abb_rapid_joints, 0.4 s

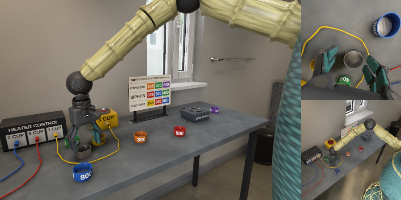R joints 118 -11 40 82 -42 -49 56, 737 221 56, 0 0 -100, -8 100 0, 82. Torso joints 641. Base. Camera 125 423 376, 73 -64 -24, -66 -75 0
MoveAbsJ [118.3,-11.2,40.4,82.0,-42.0,-48.7,56.3], vmax, fine, tool0;
g_MoveTo 81.9;
Set_torso [640.6];
Set_base [0.0,0.0,0.0];

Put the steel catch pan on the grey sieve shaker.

MoveAbsJ [117.6,-12.1,40.5,79.8,-41.5,-49.6,55.7], vmax, fine, tool0;
